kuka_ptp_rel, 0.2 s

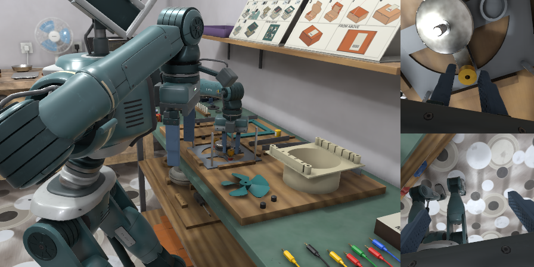R joints 113 68 -75 127 -60 112 -115, 299 -268 1099, 0 0 -100, 0 -100 0, 110. L joints 36 73 -40 128 -103 96 136, 338 312 869, 0 0 -100, 100 -3 0, 32. Torso joints 352. Base. Camera 441 -858 1333, -17 93 -33, 98 18 1

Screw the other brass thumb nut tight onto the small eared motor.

L: PTP_REL {A1 -0.98, A2 -0.42, A3 1.19, A4 0.02, A5 -0.21, A6 0.60, A7 21.67}
